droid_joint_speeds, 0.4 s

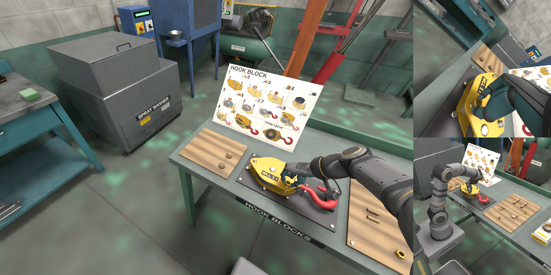R joints 14 11 21 111 40 55 -96, 428 138 67, 0 0 -100, 18 98 0, 6, tips 11 26 104, 13 51 105, 5 37 56. Torso joints 483. Base. Camera 9 202 589, 61 38 -70, 53 -85 0

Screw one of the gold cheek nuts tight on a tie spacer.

[-0.07, -0.47, 0.26, 0.49, -0.69, -1.05, 2.31, 1.00, 0.004, 0.003, 0.001, 0.000, 0.000, 0.000, 0.000, 0.000, -0.004, 0.000, 0.000, 0.000, 0.000]
